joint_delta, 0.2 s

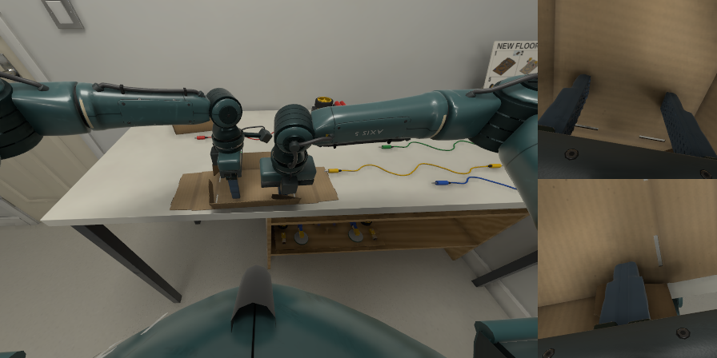R joints 99 27 -100 112 -95 80 -96, 422 -58 868, 19 0 -98, 2 -100 0, 0. L joints 102 22 -106 91 101 -78 -22, 474 63 864, 0 -1 -100, -100 -2 0, 70. Torso joints 294. Base. Camera 109 -4 1226, 72 -4 -69, -6 -100 0

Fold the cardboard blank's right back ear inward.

R490516512416571521391501 L491499492503489513504500 B500500500
